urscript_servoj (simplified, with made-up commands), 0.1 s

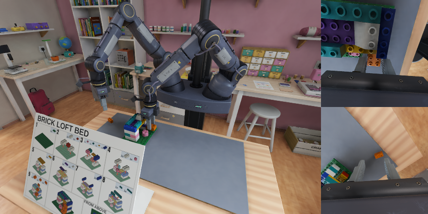R joints 25 27 2 97 -25 50 29, 439 -401 130, 0 0 -100, -60 -80 0, 45. L joints -37 67 9 84 -32 47 -24, 398 -144 46, 0 0 -100, -100 2 0, 30. Torso joints 541. Base. Camera 993 162 557, -79 -33 -51, -39 92 0
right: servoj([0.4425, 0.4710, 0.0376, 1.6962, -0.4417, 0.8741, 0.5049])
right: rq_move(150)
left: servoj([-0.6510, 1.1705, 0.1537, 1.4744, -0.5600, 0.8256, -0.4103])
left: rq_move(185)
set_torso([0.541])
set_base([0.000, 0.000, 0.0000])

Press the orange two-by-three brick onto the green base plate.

left: servoj([-0.6523, 1.1773, 0.1522, 1.4718, -0.5611, 0.8213, -0.4082])
left: rq_move(255)
set_base([0.000, 0.000, 0.0001])
